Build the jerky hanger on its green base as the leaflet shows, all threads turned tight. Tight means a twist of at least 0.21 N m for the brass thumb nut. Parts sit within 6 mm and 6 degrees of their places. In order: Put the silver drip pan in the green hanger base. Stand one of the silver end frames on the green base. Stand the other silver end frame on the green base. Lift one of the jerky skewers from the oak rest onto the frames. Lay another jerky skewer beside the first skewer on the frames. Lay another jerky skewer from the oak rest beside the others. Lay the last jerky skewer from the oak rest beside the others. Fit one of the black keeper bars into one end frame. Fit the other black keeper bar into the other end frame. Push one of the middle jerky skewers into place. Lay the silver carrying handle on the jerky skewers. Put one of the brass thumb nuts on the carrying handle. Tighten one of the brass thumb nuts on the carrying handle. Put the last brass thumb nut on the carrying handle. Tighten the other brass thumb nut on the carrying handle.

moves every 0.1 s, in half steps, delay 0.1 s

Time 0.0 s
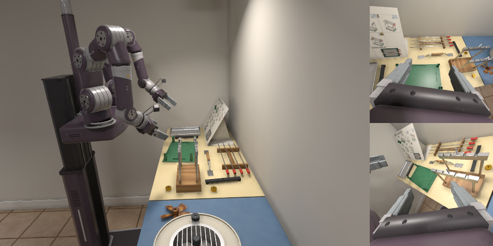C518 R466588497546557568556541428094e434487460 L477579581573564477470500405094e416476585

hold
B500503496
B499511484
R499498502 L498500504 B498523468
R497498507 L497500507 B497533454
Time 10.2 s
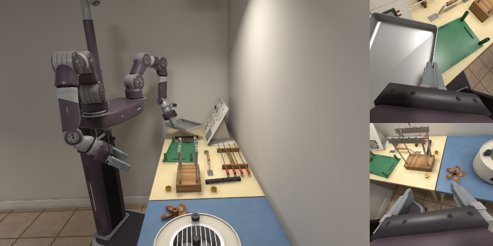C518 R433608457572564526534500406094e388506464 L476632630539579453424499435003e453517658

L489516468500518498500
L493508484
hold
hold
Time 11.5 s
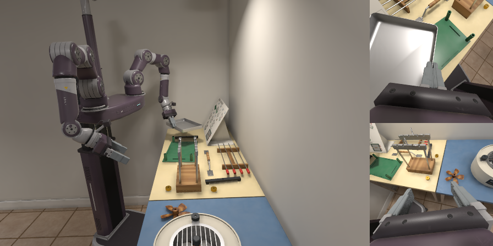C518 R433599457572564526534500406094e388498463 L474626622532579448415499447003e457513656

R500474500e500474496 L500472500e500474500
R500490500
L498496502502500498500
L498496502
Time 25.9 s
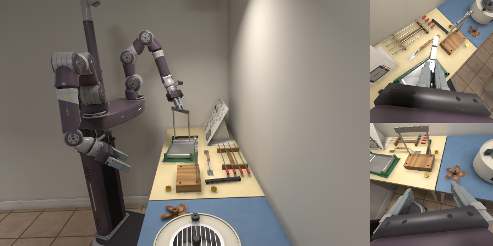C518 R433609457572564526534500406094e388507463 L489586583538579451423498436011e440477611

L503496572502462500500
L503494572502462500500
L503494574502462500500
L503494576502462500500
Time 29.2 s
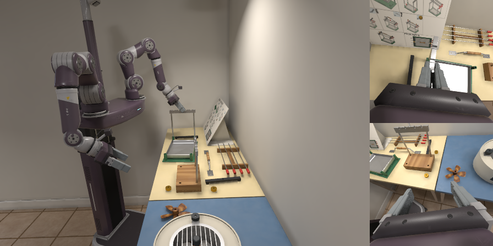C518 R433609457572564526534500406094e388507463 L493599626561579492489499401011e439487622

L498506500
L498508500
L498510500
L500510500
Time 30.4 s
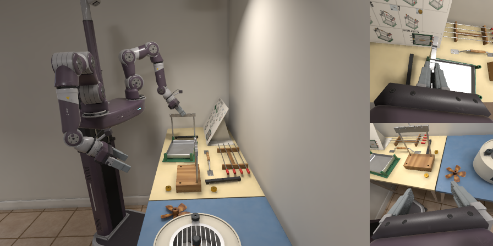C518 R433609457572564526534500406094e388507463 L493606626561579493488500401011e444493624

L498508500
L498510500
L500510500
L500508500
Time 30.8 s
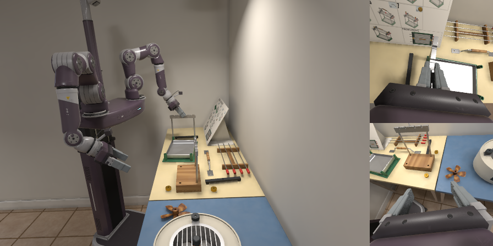C518 R433609457572564526534500406094e388507463 L493609626561579493488500401011e445495625

L498508500
L498508500
L498506500
hold
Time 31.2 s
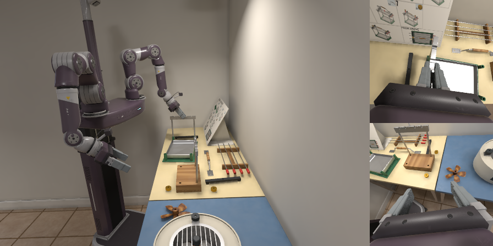C518 R433609457572564526534500406094e388507463 L493611626561579493488500401011e447497626

L498498502
L498498500
hold
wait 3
L500498500498500500514
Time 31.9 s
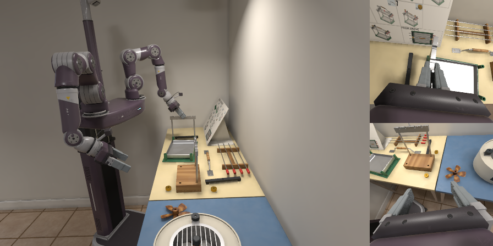C518 R433609457572564526534500406094e388507463 L493611626561579493488500401011e446497626

L500500500
R500498502500500500460
R510498506500500500460 L492490502500498500500
R524500511500502500460 L482476505
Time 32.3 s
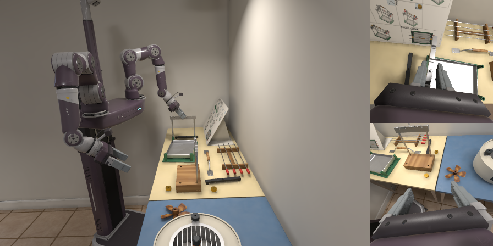C518 R433609457572564526534500406089e388507463 L493611626561579492488499401025e447497626

R545502518500506502476 L468460505
R561502526498508502500 L458446506
R577500531498510504500 L473440523500500498500
R585500535498514504500 L504444548498498494500
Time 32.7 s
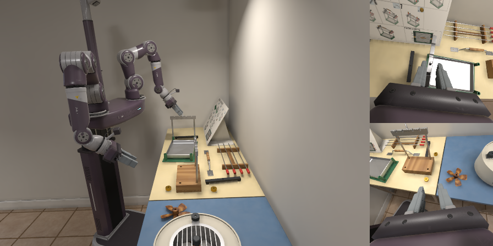C518 R441609460572565524531501405034e395506466 L488604627561579493489499401025e439489624

R592498538498516504500 L535460567498496492500
R592496538498518504500 L557484576498494492500
R592494538498518504500 L567492579500494490500
R592492538498518504500 L565490582500494488500
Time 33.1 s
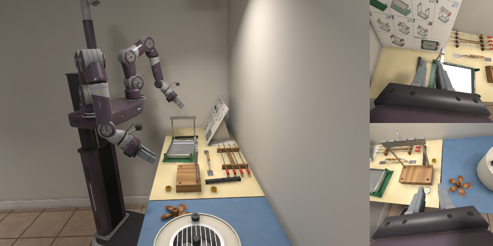C518 R462610468572568515520501402034e410505476 L492594639565575494492499400025e438485630

R590486539498518504500 L557484586500494488500
R586480541498518504500 L548478590502492488500
R579488535498516504500 L532470591502492488500
R573506525500512502500 L511464590502494490500
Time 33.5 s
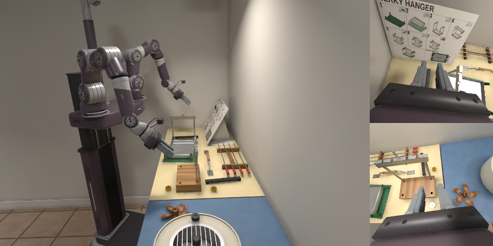C518 R482607477571571505507500400034e421502490 L505592657571570496496499400025e443488639

R561522514500508502500 L489464572502496492500
R546530504 L470468549500496492500
R532528497500502500500 L463474529
R518520497500502498500 L465482515502498498500
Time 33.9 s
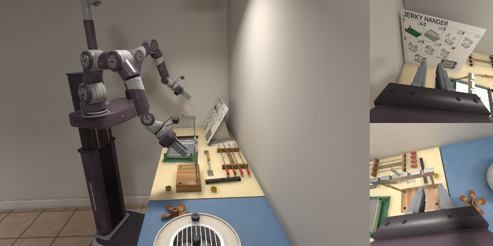C518 R496611481569572501501500400034e429508495 L504585673576565499499499400025e439487646

R508510498 L476490505502498498500
L488494500
hold
hold
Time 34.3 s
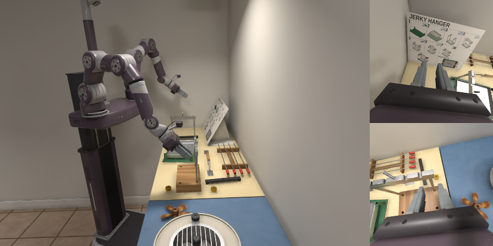C518 R499614481569572500500500400034e431511495 L499582675577564500500500400025e436486646

hold
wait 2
R496498498 L496496498
R496496498
L496498498
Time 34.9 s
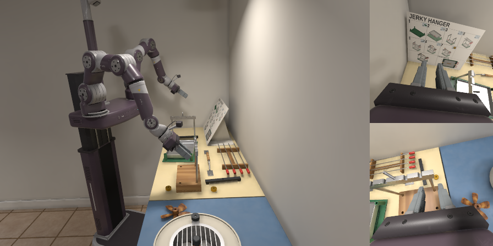C518 R499614481570572500500500400034e431511495 L499582675577564500500500400025e436486646

hold
hold
R500502500
R512510500
R524520499498500498500
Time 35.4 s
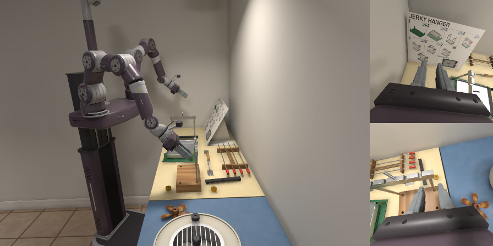C518 R499614481570572500500500400034e431511495 L499582675577564500500500400025e436486646

R530528499
R530530499500502498500
R524524497
R516516497
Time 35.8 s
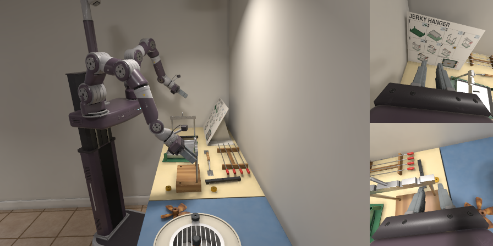C518 R506620481570571499499500400034e436518495 L499582675577564500500500400025e436486645

R506508500
R500502500
hold
hold
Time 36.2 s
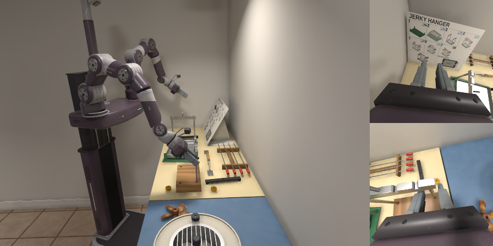C518 R508623481570571499499500400034e437521495 L499582675577564500500500400025e436486646

R498498498500500500466
hold
hold
hold
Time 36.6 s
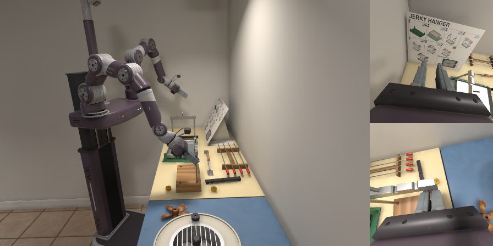C518 R508623481570571499499500400009e437521495 L499582675577564500500500400025e436486646

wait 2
R498480500
R498458500
R500432502500496500500
R500418508500488498500
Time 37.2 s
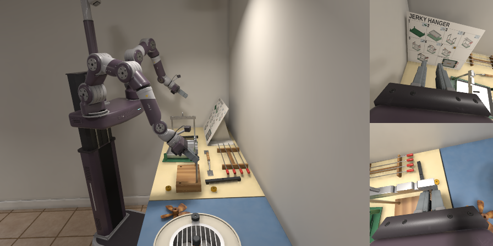C518 R508619481570571499499499400009e436517495 L499582675577564500500500400025e436486646

R500434540502474498500
R499462574502462500500
R498490596502452500500
R496508606504446498500
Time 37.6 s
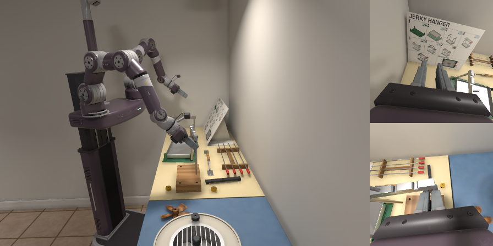C518 R508607487570571508513499401009e434506497 L499582675577564500500500400025e436486646

R492512604504444498500
R490506602504442498500
R488498599504442500500
R488490597504442500500
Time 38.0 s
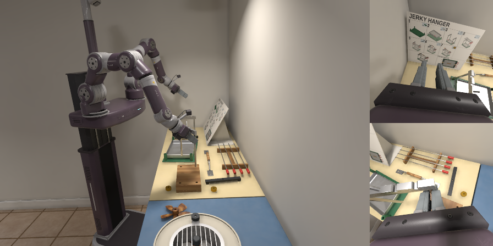C518 R507608512560571538554499416009e439508500 L499582675577564500500500400025e436486645

R488482595504444500500
R488476595504444500500
R488468597504442500500
R486464595504444500500
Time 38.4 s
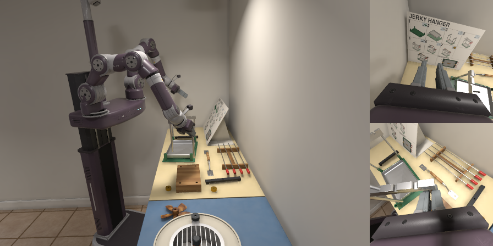C518 R505606532539570559584499446009e444508506 L499582675577564500500500400025e436486645

R485470589502452500500
R487486579502460500500
R490514552502470500500
R495536524504480500500
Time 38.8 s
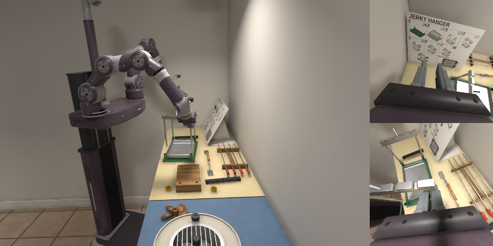C518 R502601551515570570598500479009e448508514 L499582675577564500500500400025e436486645

R496538506502488500500
R496524498
R496510498
hold
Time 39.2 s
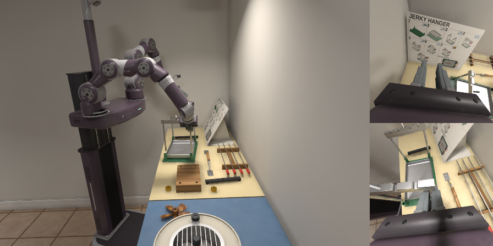C518 R502608554508570571599499489009e452516515 L499582675577564500500500400025e436486645

hold
R496496498502500502500
hold
R498498498
